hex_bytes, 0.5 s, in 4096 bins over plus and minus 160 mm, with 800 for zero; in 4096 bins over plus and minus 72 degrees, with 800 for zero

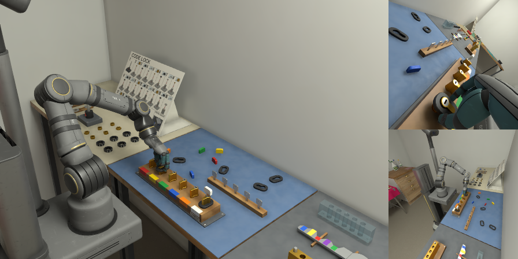R -111 758 1153, 2 100 -2, 65 -3 -76, 18, tips 13 18 104, 13 59 105, 5 38 53. Base. Camera 823, 0 47 88, 100 -1 0

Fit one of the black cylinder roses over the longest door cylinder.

7F87FD896800800800F93800800800800800800800800800800800800
